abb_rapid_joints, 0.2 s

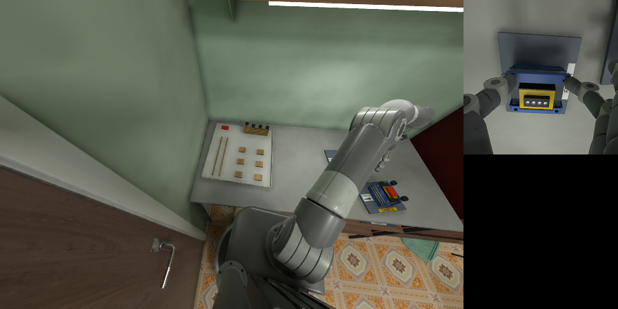R joints 21 64 -36 58 12 80 92, 632 -437 108, 0 0 -100, -98 -22 0, 67, tips 0 -46 176, 30 97 176, 0 44 178, -30 107 171. Torso joints 830. Base. Camera 7 172 834, 52 13 -85, 24 -97 0
MoveAbsJ [20.8,63.8,-35.6,58.2,11.8,79.6,91.5], vmax, fine, tool0;
g_MoveTo 66.8;
Set_thumb [0.0,-46.1,175.9];
Set_index [30.3,96.8,175.9];
Set_middle [0.0,44.0,178.3];
Set_ring [-30.3,107.5,170.7];
Set_torso [829.5];
Set_base [0.0,0.0,0.0];

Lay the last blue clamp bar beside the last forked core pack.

MoveAbsJ [21.0,64.2,-35.3,58.4,12.3,78.7,91.6], vmax, fine, tool0;
g_MoveTo 52.1;
Set_thumb [0.0,-30.1,172.9];
Set_index [30.3,96.4,176.1];
Set_middle [0.0,19.0,172.3];
Set_ring [-30.3,107.7,170.6];
Set_base [0.1,0.0,0.0];
